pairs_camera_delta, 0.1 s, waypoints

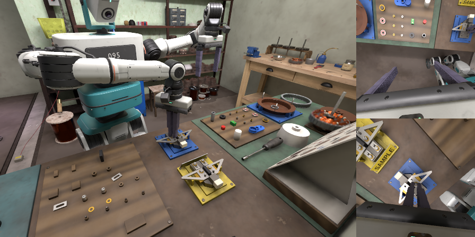R -21 63 670, -2 86 51, -90 -24 36, 10. L 148 -241 839, -2 85 52, -74 34 -59, 128. Base. Camera 444, 2 -85 -52

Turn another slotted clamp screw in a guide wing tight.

R: position x=+1 y=-1 z=+2 rotation rx=+0.3 ry=+4.7 rz=+2.5 grip=-3 | L: position x=+0 y=+0 z=+0 | base forward=-1 left=+0 turn_left=+0.0
